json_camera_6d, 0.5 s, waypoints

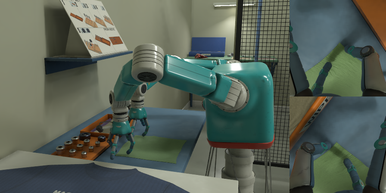R -32 170 1396, 0 98 22, 96 6 -29, 40, tips 0 -27 123, 96 0 109, 0 27 123, -96 0 108. L -93 214 1194, 1 97 22, -96 -5 27, 41, tips 0 27 123, 96 0 108, 0 -27 123, -96 0 108. Base. Camera 488, -1 -98 -22
{"right": {"position": [-0.032, 0.170, 1.396], "rotation": [0.294, -0.213, 0.932, 0.956, 0.061, -0.288], "gripper": 0.040, "thumb": [0.000, -0.027, 0.123], "index": [0.096, 0.000, 0.109], "middle": [0.000, 0.027, 0.123], "ring": [-0.096, 0.000, 0.108]}, "left": {"position": [-0.093, 0.214, 1.194], "rotation": [-0.276, 0.218, -0.936, -0.961, -0.050, 0.272], "gripper": 0.041, "thumb": [0.000, 0.027, 0.123], "index": [0.096, 0.000, 0.108], "middle": [0.000, -0.027, 0.123], "ring": [-0.096, 0.000, 0.108]}, "base": [0.000, 0.000, 0.000]}

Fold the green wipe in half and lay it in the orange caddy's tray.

{"right": {"position": [-0.032, 0.175, 1.396], "rotation": [0.294, -0.213, 0.932, 0.956, 0.060, -0.287], "gripper": 0.040, "thumb": [0.000, -0.026, 0.123], "index": [0.096, 0.000, 0.109], "middle": [0.000, 0.027, 0.123], "ring": [-0.096, 0.000, 0.108]}, "left": {"position": [-0.096, 0.219, 1.196], "rotation": [-0.276, 0.218, -0.936, -0.961, -0.049, 0.272], "gripper": 0.040, "thumb": [0.000, 0.027, 0.123], "index": [0.096, 0.000, 0.109], "middle": [0.000, -0.028, 0.123], "ring": [-0.096, 0.000, 0.108]}, "base": [0.000, 0.000, 0.001]}
